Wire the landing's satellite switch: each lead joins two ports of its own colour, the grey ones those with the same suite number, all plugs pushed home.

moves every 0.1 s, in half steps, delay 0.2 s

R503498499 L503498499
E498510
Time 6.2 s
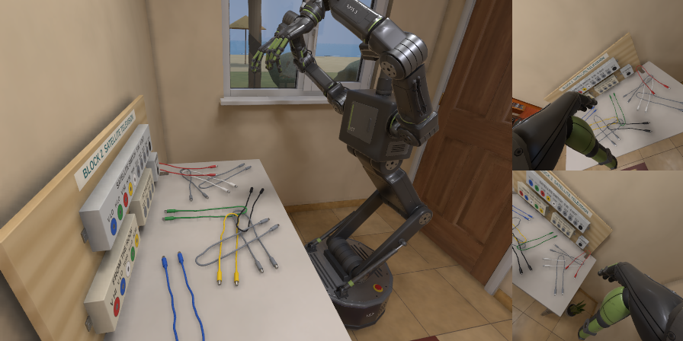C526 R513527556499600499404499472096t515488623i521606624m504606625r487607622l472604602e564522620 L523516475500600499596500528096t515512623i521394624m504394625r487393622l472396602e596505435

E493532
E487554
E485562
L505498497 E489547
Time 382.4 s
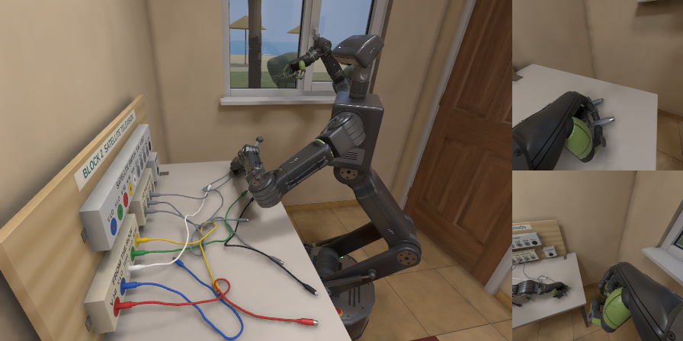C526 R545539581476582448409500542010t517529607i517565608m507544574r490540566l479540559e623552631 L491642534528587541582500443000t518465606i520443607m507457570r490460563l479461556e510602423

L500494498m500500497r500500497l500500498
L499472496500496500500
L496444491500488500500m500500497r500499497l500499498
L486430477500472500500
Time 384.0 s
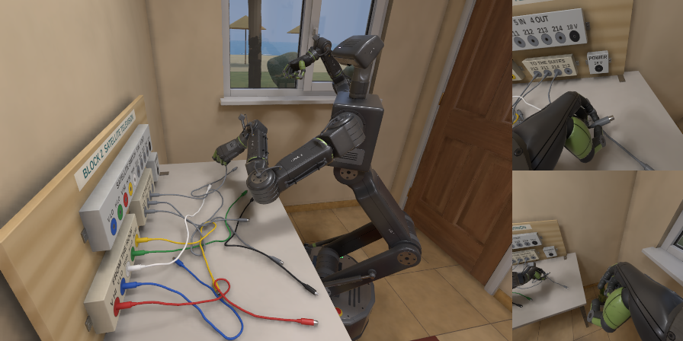C526 R545539581476582448409500542010t517529607i517565608m507544574r490540566l479540559e623552631 L464616502473586542584500555000t517465606i519444608m507455563r490457556l478458551e508598423

L451498436498444500500t502486493i503514492
L451498436498444502500t501489495i502511494l500499499e490494521
L452496438500444502500t501490495i502510494m500500499e478458508
L452496438500444500500t501492496i502508495e468420496
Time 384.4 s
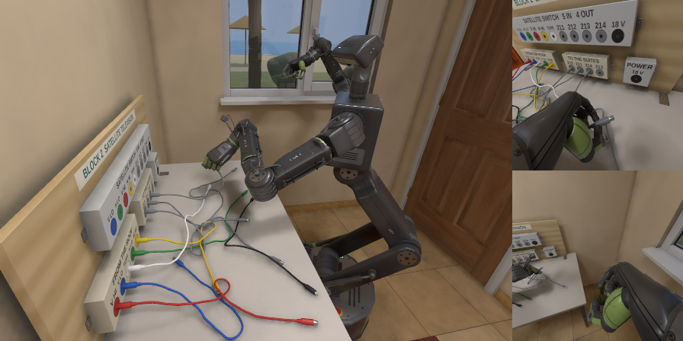C526 R545539581476582448409500542010t517529607i517565608m507544574r490540566l479540559e623552631 L452616487457587526552500585001t517465606i519444608m507455563r490457556l478458551e506597426

L451496434500444500500t501491495i502509494e467410502
L451496432500442500500t501489494i502511493m500500501e476426510
L451496436500444500500t502487493i502513492e482446521
L446502441502450500500t502485492i502514491l501501501e486472530
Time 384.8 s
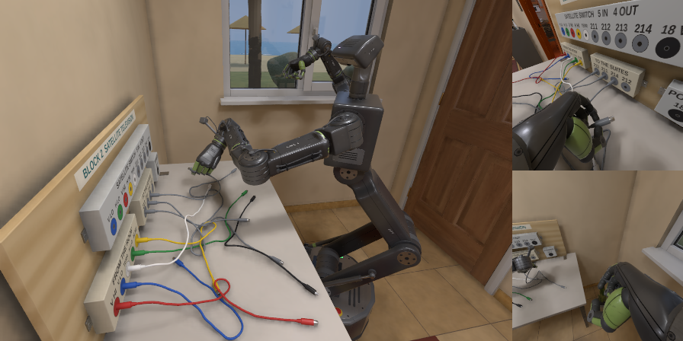C526 R545539581476582448409500542010t517529607i517565608m507544574r490540566l479540559e623552631 L441616473450587506511500599001t517465606i519444608m507455562r490457556l478457550e499580427

L443510447502458500500t502483491i502516490e489494537
L444520459500470500500t502485492i501514491e490502543
L448528472498484500500t502483491i502516490
L452530483t503482489i503517488
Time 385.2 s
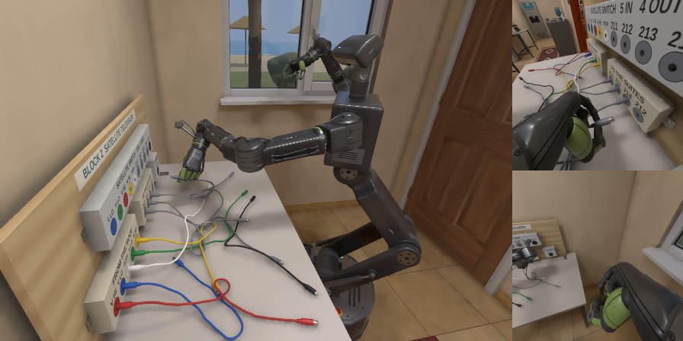C526 R545539581476582448409500542010t517529607i517565608m507544574r490540566l479540559e623552631 L428619461451587490479499598001t517465606i519444608m507455563r490457556l478458551e497577435

R502498498 L461528491
L477516494
L494506497
L502500500t503484491i503516490
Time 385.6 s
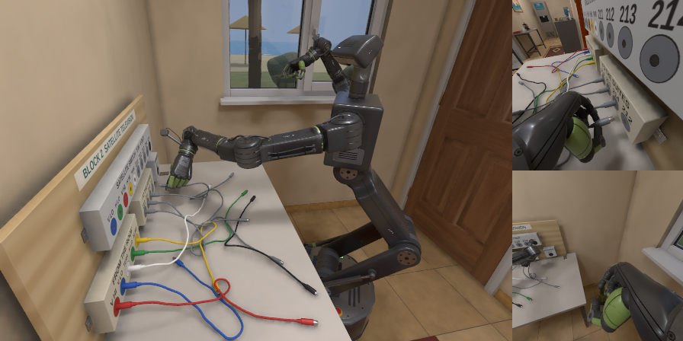C526 R545539581476582448409500542010t517529607i517565608m507544574r490540566l479540559e623552631 L419624458452587488476500597000t517465606i519444608m507455563r490457556l478458551e496578442

Lt502488494i502512493m500500499l500499499
Lt501492496i501508495r500500499
hold
hold
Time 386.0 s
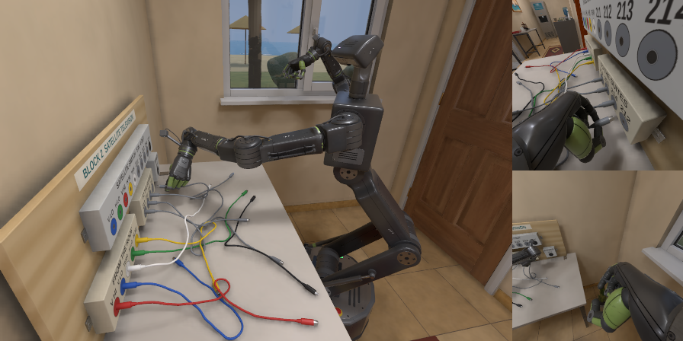C526 R545539581476582448409500542010t517529607i517565608m507544574r490540566l479540559e623552631 L419624459451587488477500597001t517465606i519444608m507455562r490457556l478458550e496578442

L502500500i502509495l501501501
hold
hold
hold
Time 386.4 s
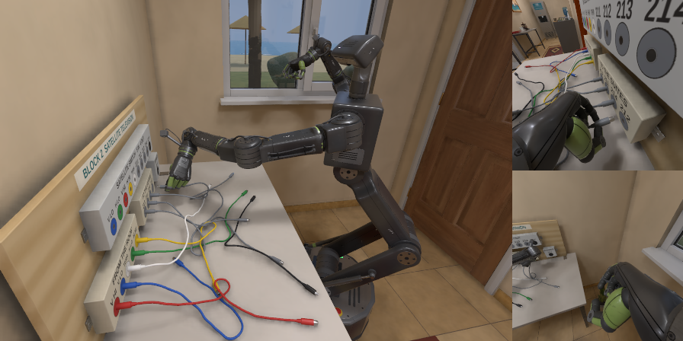C526 R545539581476582448409500542010t517529607i517565608m507544574r490540566l479540559e623552631 L419625459451587488477500597001t517465606i519444608m507455562r490457555l478458551e496578442

L496502499
L490504500502498498500
L486506499
L486504499500498498500
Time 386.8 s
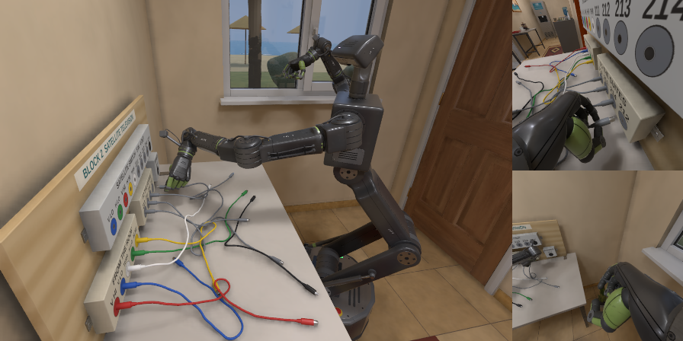C526 R545539581476582448409500542010t517529607i517565608m507544574r490540566l479540559e623552631 L418626459452587489476500597001t517465606i519444608m507455562r490457555l478458551e496578444

L488504500
L492500499
L492498497
L492496497
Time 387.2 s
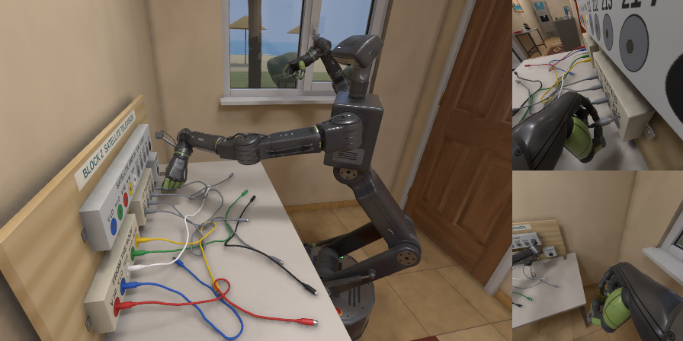C526 R545539581476582448409500542010t517529607i517565608m507544574r490540566l479540559e623552631 L415627459453588488476500597001t517465606i519444608m507455562r490457555l478458551e496578449

L492494497
L492494497t502490496i502511494m500500501r500500501
L494494497t502488494i502512492
Lt503486493i501514491
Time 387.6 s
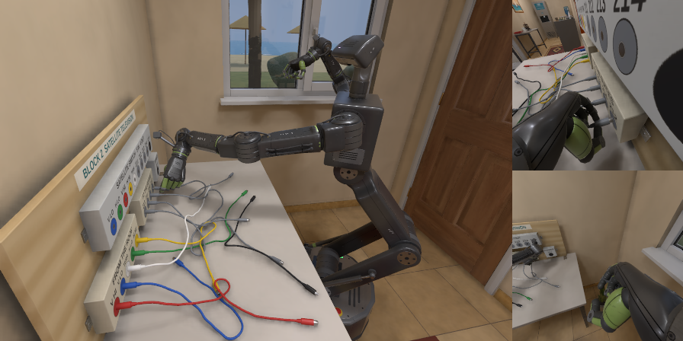C526 R545539581476582448409500542010t517529607i517565608m507544574r490540566l479540559e623552631 L414626459453588488475500597001t516465606i521443608m507455562r490457555l478458551e495578451

Lt504485492i498516489
Lt505483491i502517488
Lt506482491i504518488
hold
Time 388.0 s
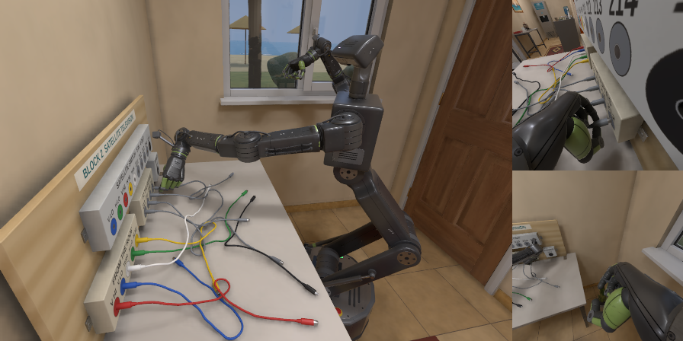C526 R545539581476582448409500542010t517529607i517565608m507544574r490540566l479540559e623552631 L413626459453588488476500597000t514465606i519444608m507455563r490457556l478458551e495577452

hold
L497498495500500502500t506479487i504520484
L495496495499500504500t508471479i507527476
L491496496t508470477i507527474
L484496497i507528473
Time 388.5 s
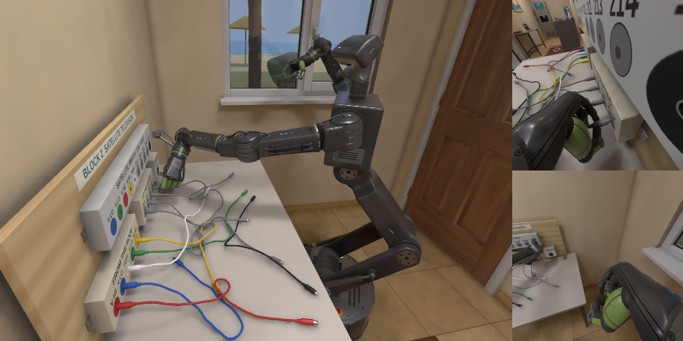C526 R545539581476582448409500542010t517529607i517565608m507544574r490540566l479540559e623552631 L413626459453587488476500597000t514465606i519444608m507455563r490457556l478458551e495578452

L480494496
L478492496
L479494494i508530475
L485496495
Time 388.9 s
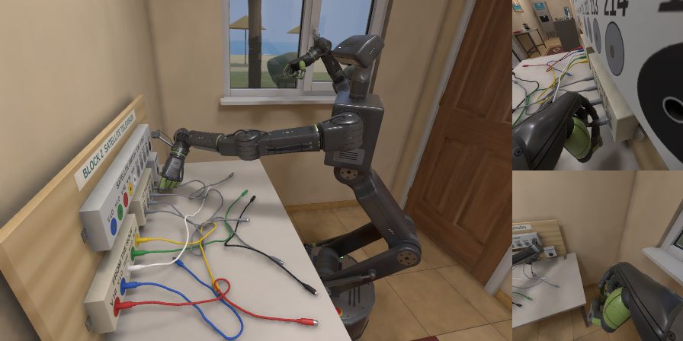C526 R545539581476582448409500542010t517529607i517565608m507544574r490540566l479540559e623552631 L412626459452587488475500597000t512462604i518441608m507455563r490457556l478458551e496577458

L485494495
hold
L487496496
hold
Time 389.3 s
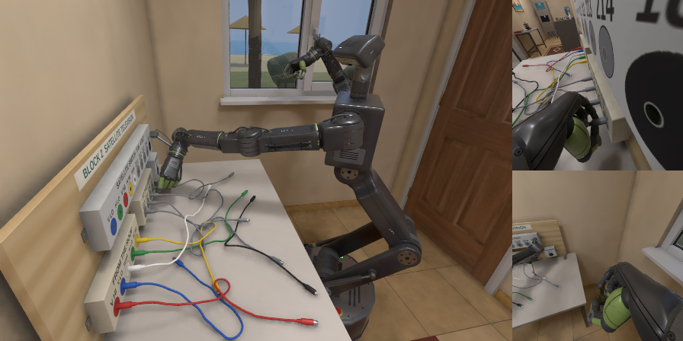C526 R546539581476582448409500542010t517529607i517565608m507544574r490540566l479540559e623552631 L410626459452587487475500597000t512461604i518440608m507455563r490457556l478458551e496576461

hold
hold
Lt510474480i507530477
L494496497t510477484i507528479m500500501l500500501
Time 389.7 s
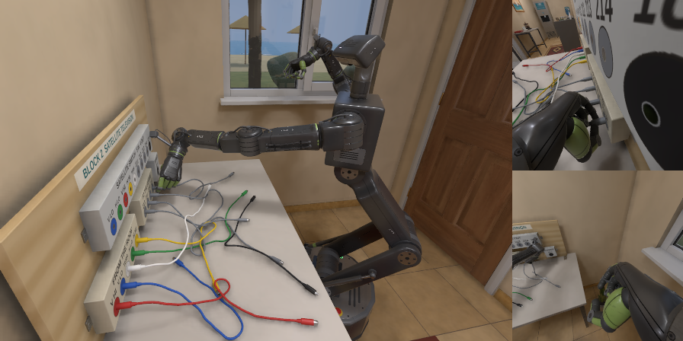C526 R546539581476582448409500542010t517529607i517565608m507544574r490540566l479540559e623552631 L410626460452587487475500597000t512461604i518440608m507455563r490457556l478458551e496576461

L500498498500500500500t507489494i503516491m500501505r500500503l500500503
L502498498t506505501i500500498m500499507r500504506l501502507
L502496498t505510503i499495500m500501509r500502505
L510480500502508500500t505511503i498494500m499501507
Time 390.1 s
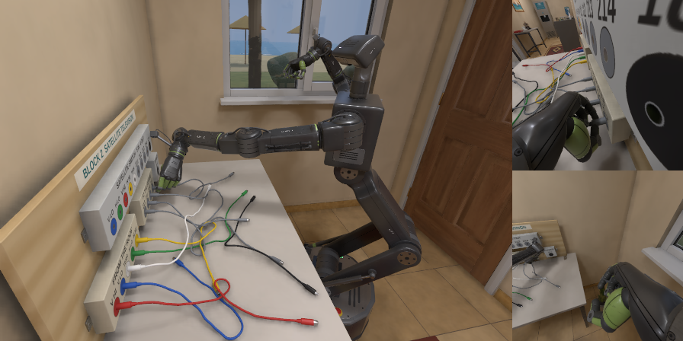C526 R545539581476582448409500542010t517529607i517565608m507544574r490540566l479540559e623552631 L411626459452587487474500597000t513461604i519441608m507456566r490457558l478459553e496577458

L524462502502514502500t502508502i498494501m499500502r500500502l500501503
L540460503499518506500t500502500i499497500m500500502r500500502l500500502e501492405
L552468505499520508500i499500500m500500501r500500502
L559472511499524508500i500501500r500500502
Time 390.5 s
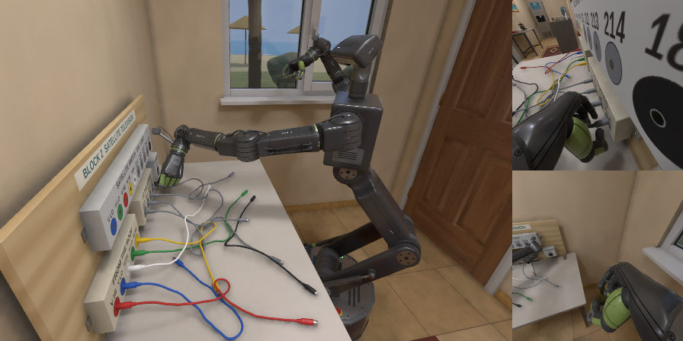C526 R544539581476582448409500542010t517529607i517565608m507544574r490540566l479540559e623552631 L414621461450586491481500598012t518472607i517434608m506456573r490459563l479461559e495576443

L565476520498534510500r500500502
L568480529501542508500t500499500i500501500
L564488538501550504500
L557496545500554500500e520494447
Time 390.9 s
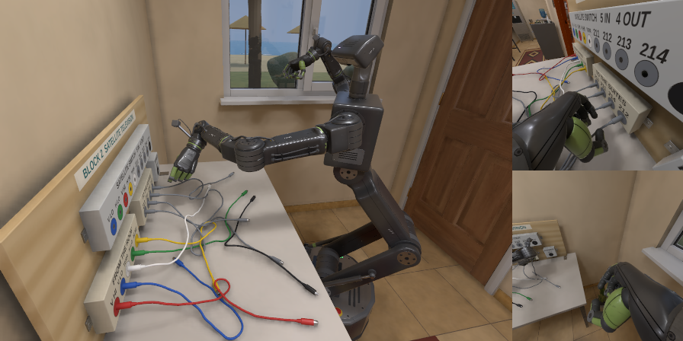C526 R545539581476582448409500542010t517529607i517565608m507544574r490540566l479540559e623552631 L427615465443582502504500600011t517471607i517434608m506456574r490460565l478460560e499576425

L552502548500554498500e515490460
L548502551500554498500
L546504551499554496500
L544504549499552496500
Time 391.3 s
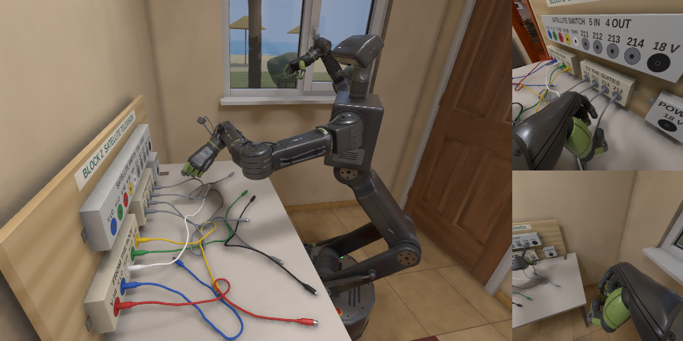C526 R545539581476582448409500542010t517529607i517565608m507544574r490540566l479540559e623552631 L439614476448582525543500590010t518471607i517435608m506456574r490459566l478460560e503575415

L546504549498554498500
L546502551498554498500
L544504551498554498500e512494478
L542504548498552500500e509488481
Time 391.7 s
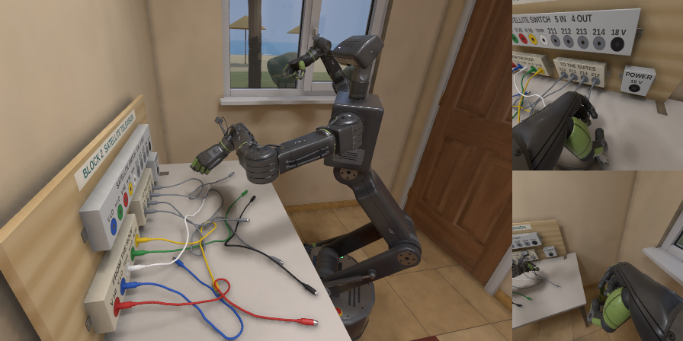C526 R545539581476582448409500542010t517529607i517565608m507544574r490540566l479540559e623552631 L451616489466584543579500562010t518471607i517435608m506456574r490459566l478460560e506575410

L542506548498552500500
L540506546498548498500
L534508537500540498500
L525506529500532500500
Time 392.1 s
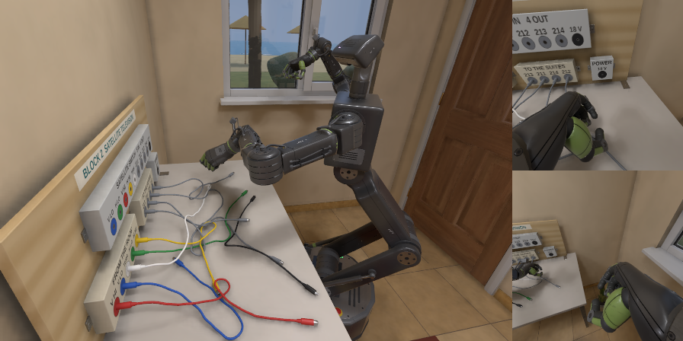C526 R545539581476582448409500542010t517529607i517565608m507544574r490540566l479540559e623552631 L460617499483585551595501531010t518471607i517435608m506456574r490459566l478460560e508574407

L517504517500522500500
L512504512500516500500
L514508513500516500500
L517512519498522500500
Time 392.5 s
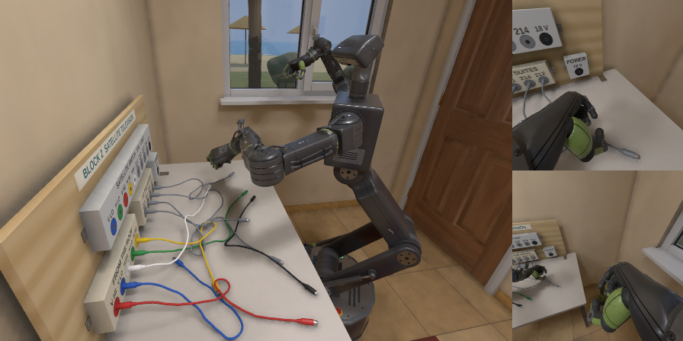C526 R545539581476582448409500542010t517529607i517565608m507544574r490540566l479540559e623552631 L465619505495585553600500510010t518471607i517435608m506456574r490459566l478460560e508574406

L524522527498534500500
L528532534498544500500
L530538536498548500500e492498511
L526538533498548502500
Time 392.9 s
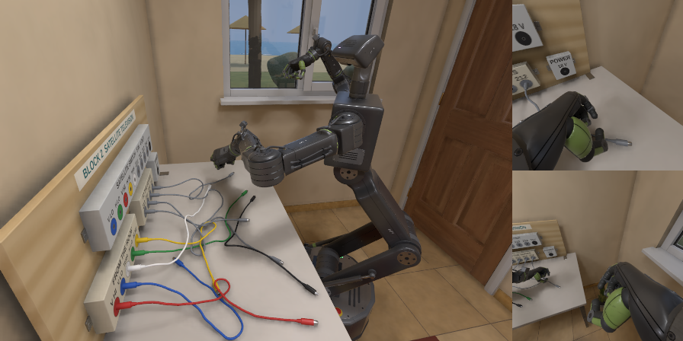C526 R545539581476582448409500542010t517529607i517565608m507544574r490540566l479540559e623552631 L470623510506586551599500488010t518471607i517435608m506456574r490459566l478460560e508575407

L522532524500538502500
L517524517500528500500
L509512508500514500500
hold
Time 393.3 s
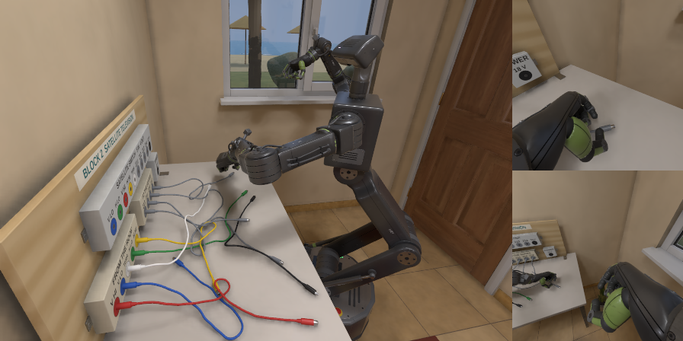C526 R545539581476582448409500542010t517529607i517565608m507544574r490540566l479540559e623552631 L476631517521586546590500457010t518471607i517435608m506456574r490459566l478460560e505575411

L502498498500500500500
hold
L500500498
L494516499500502500500
L490532500
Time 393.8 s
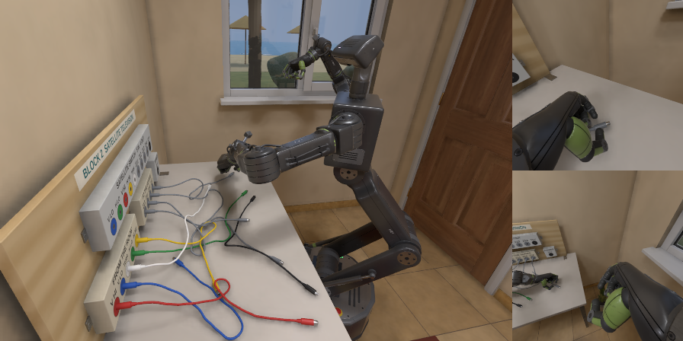C526 R545539581476582448409500542010t517529607i517565608m507544574r490540566l479540559e623552631 L476632518523586545589500454010t518471607i517435608m506456574r490459566l478460560e505575411

L492532501500502500500
L496528499
L500526498
L502522498
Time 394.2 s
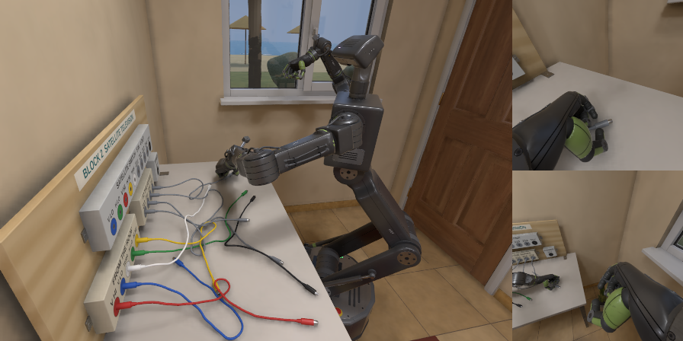C526 R545539581476582448409500542010t517529607i517565608m507544574r490540566l479540559e623552631 L475639518524587544588500452010t518471607i517435608m506456574r490459566l478460560e505578413

L502512498
hold
hold
Li500501500
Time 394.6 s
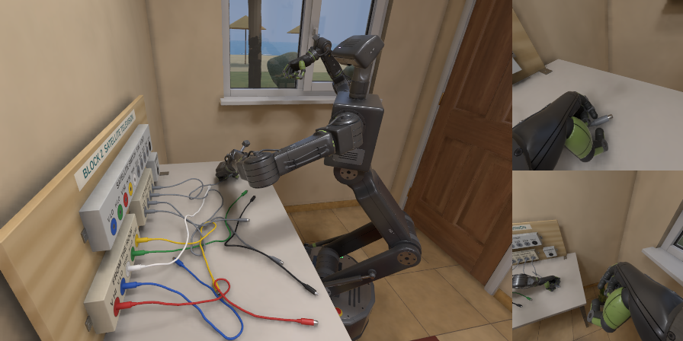C526 R545539581476582448409500542010t517529607i517565608m507544574r490540566l479540559e623552631 L475642518524586544588501452009t518470606i517435608m506456574r490459566l478460560e505580413

Lt500496500i501505500
hold
Li501505500
Lt499497500i500505500
Li500505500
